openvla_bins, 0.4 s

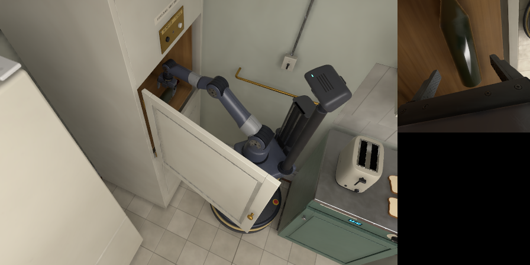R -215 -277 1712, -20 48 85, 89 46 -5, 99. Camera 1389, 1 -57 -82

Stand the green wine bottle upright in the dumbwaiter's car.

122 143 176 128 128 128 229
